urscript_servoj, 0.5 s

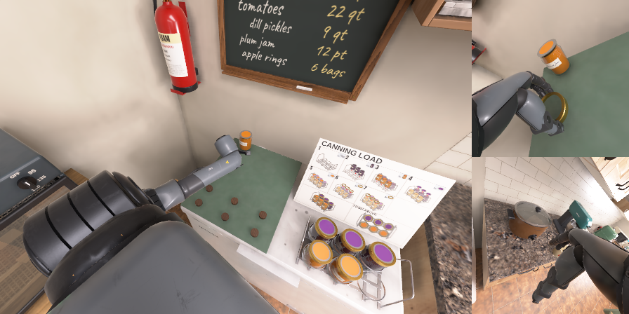R joints 75 134 -76 115 -90 57 -140, 428 -499 443, 2 -1 -100, 82 -57 2, 96, tips 17 -13 122, 29 106 123, 6 107 125, -18 107 121. L joints 3 34 -12 86 3 -60 57, 548 449 58, -1 0 -100, -78 -62 1, 66, tips 16 -5 124, 27 -87 125, 6 -88 124, -13 -41 59. Torso joints 838. Base. Camera 109 51 741, 51 43 -75, 65 -76 0
servoj([1.3100, 2.3433, -1.3285, 2.0055, -1.5747, 0.9948, -2.4363]) # right
rq_move(0) # right
set_thumb([0.017, -0.013, 0.122]) # right
set_index([0.029, 0.106, 0.123]) # right
set_middle([0.006, 0.107, 0.125]) # right
set_ring([-0.018, 0.107, 0.121]) # right
servoj([0.0452, 0.5884, -0.2060, 1.5038, 0.0558, -1.0452, 0.9930]) # left
rq_move(81) # left
set_thumb([0.016, -0.005, 0.124]) # left
set_index([0.027, -0.087, 0.125]) # left
set_middle([0.006, -0.088, 0.124]) # left
set_ring([-0.013, -0.041, 0.059]) # left
set_torso([0.838])
set_base([0.000, 0.000, 0.0000])

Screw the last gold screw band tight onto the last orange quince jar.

servoj([0.3973, 0.5479, -0.1633, 1.2591, -0.0059, -1.3266, 1.1600]) # left
rq_move(119) # left
set_thumb([0.018, -0.021, 0.124]) # left
set_index([0.026, -0.079, 0.125]) # left
set_middle([0.006, -0.080, 0.124]) # left
set_ring([-0.013, -0.042, 0.057]) # left
set_base([0.000, 0.000, -0.0002])
